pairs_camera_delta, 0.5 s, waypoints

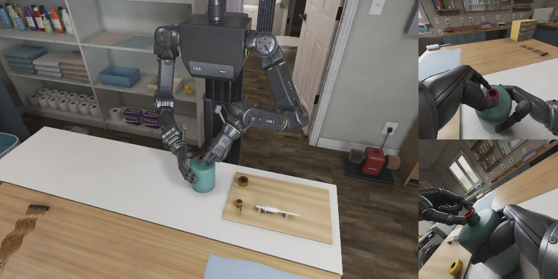R -27 105 961, 89 42 -17, -41 57 -72, 81, tips 12 -9 103, 17 92 103, 3 89 105, -10 89 102, -24 85 87. L -19 61 922, -57 54 62, 26 -60 76, 13, tips 13 -22 105, 13 -57 105, 5 -37 56, -8 -35 49, -18 -34 45. Base. Camera 755, -1 -79 -62

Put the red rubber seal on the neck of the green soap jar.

R: position x=+0 y=+0 z=+0 rotation rx=+0.1 ry=-0.2 rz=-0.1 grip=-9 thumb thumb_x=+0 thumb_y=+10 thumb_z=+2 index index_x=+0 index_y=-7 index_z=+2 middle middle_x=+0 middle_y=-3 middle_z=+0 ring ring_x=+0 ring_y=-3 ring_z=+0 little little_x=+0 little_y=+0 little_z=+0 | L: position x=+0 y=+1 z=+1 grip=+2 thumb thumb_x=+0 thumb_y=+1 thumb_z=+0 index index_x=+0 index_y=-2 index_z=+0 middle middle_x=+0 middle_y=+0 middle_z=+0 ring ring_x=+0 ring_y=+0 ring_z=+0 little little_x=+0 little_y=+0 little_z=+0 | base forward=+0 left=+0 turn_left=+0.0
